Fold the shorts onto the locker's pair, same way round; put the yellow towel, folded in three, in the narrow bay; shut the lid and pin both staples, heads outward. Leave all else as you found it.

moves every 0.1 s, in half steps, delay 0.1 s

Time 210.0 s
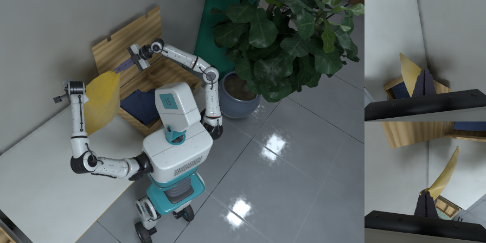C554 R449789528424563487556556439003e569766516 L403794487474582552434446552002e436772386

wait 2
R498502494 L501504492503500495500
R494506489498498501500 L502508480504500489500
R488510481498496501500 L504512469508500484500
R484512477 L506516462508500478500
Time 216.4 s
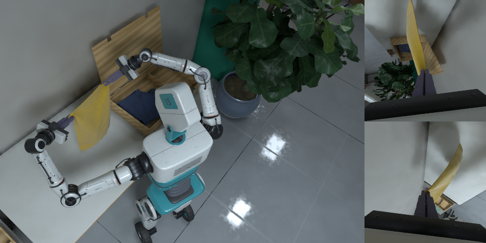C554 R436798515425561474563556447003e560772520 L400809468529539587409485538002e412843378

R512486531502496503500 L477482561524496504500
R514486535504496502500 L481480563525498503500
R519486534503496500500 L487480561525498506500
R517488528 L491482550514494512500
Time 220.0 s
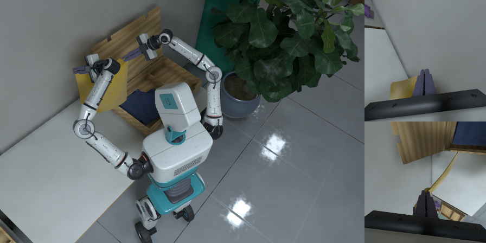C554 R458781543424565498550557435003e573767519 L400781515425556535472425560002e426783433

R500500500 L500500500
hold
hold
hold
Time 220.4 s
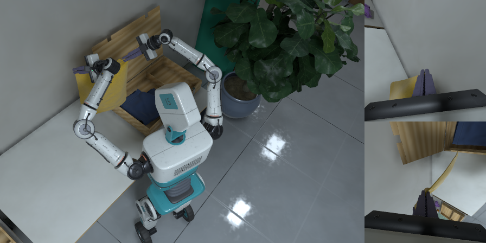C554 R458781543424564498550557435003e574767519 L400781515425556535472425560002e426783433

hold
hold
hold
hold
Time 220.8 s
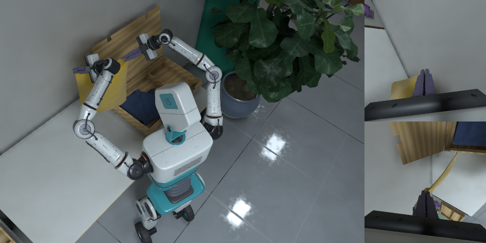C554 R458781543424564498550557435003e574767519 L400781515425557535472425560002e426783433

hold
hold
hold
hold
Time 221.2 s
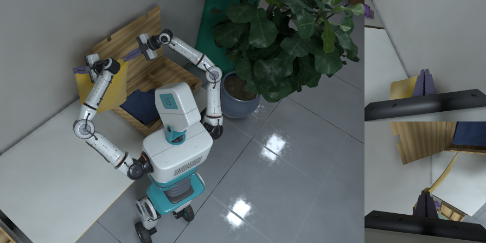C554 R458781543424564498550557435003e574767519 L400781515425557535472425560002e426783433

hold
hold
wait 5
B500500499
B499500494
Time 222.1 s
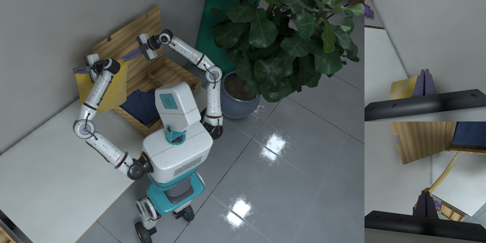C554 R458781543424564498550557435003e574767519 L400781515425557535472425560002e426783433

B498500486
B497500477
B496500469
L501500502 B495500462
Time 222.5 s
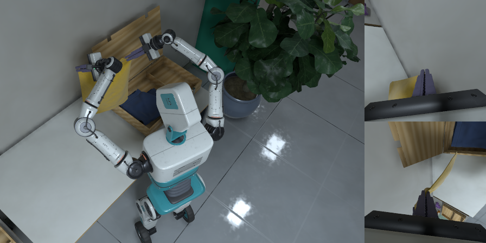C554 R464781546424565502547557433003e580767515 L405781522427557539475425562002e427783439

R503500500 L501500502 B494500455
B493501449
R504498502 L503498500 B492501442
B491500437
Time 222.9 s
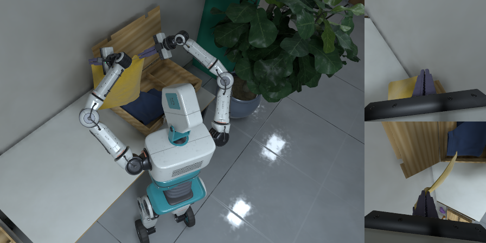C554 R484781554425564513536557427003e594767505 L422781538434557549484425565002e431783455

L503498500 B490500432
B490501428
L500500500500502500500 B490501424
B490501422
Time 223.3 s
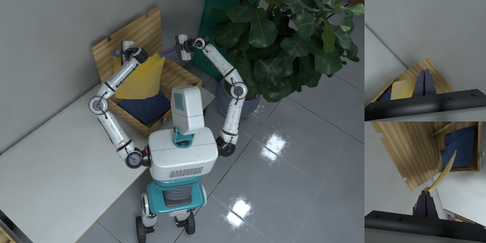C554 R510781559428564527522557421003e607768492 L446781555444557560497425567002e438782469

B489501421
B489501420
R502500499500502500500 L502498499 B489500419
R500500500 B489500420
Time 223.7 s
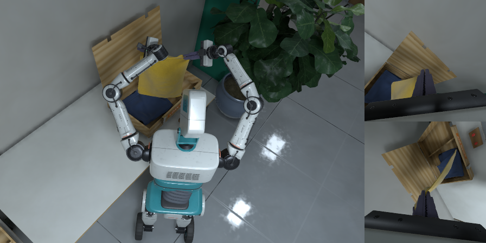C554 R544781558437564543502557418003e622768470 L481781570461557572513426566002e452783489

B490501422
B490501425
B490501428
B491501432
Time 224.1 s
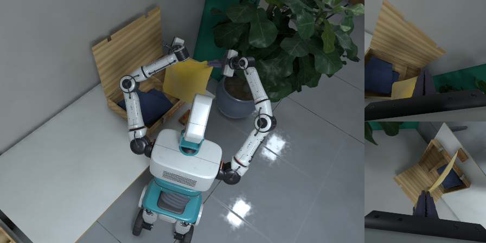C554 R580781548451564559480557421003e633767438 L523781576482557580530426560002e476783507

L499500498 B492501437
B492500443
R498500501 B493500449
B494500456
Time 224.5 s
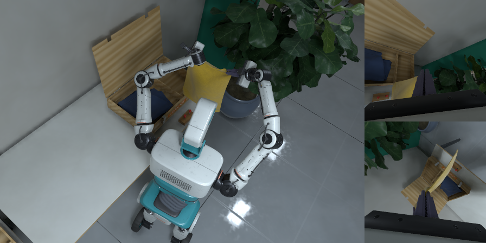C554 R601781536462564567466557425003e634767422 L549781574496557582540426554002e488783513

R498500501 L498500501 B495500463
B496500470
B497500478
R498500501 L498500501 B498500486
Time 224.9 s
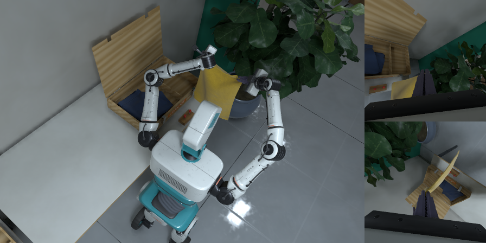C554 R615781525471564571457557430003e633767408 L568781569506557582546426548002e501783517

R497500502 L496500501
B505500499
R498500501 B516500501
B529500501
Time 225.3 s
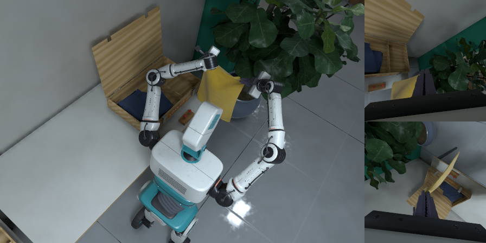C554 R617781525472564571456558431003e634767409 L571781569508557582547425547002e503783519

R507504505500498503500 B540500501
B548500501
B555500501
B560500501
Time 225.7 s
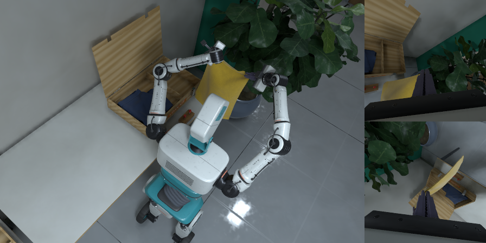C554 R626781538471564571456557430003e644768421 L580781582508557582547425547002e511783530

B563500501
B563500502
B560500502
L499498498 B555500501
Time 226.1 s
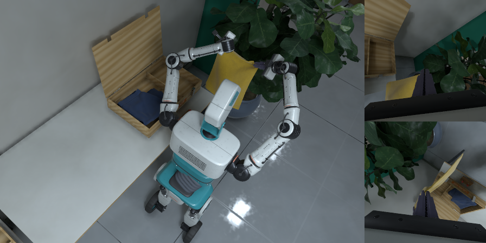C554 R643781560470564571457557430003e660768443 L596781605507557582547426548002e528783552

B548500501
B539500501
B529500501
B518500501
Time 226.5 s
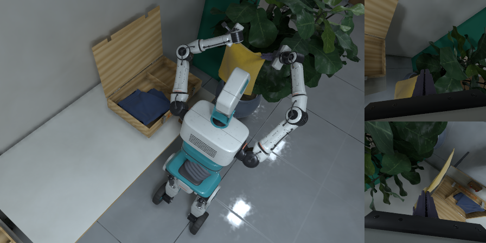C554 R657782580470564571457557430003e675768464 L610782624507557582547426548002e542783572

hold
B502500507
B504501519
R500500503 B508501533
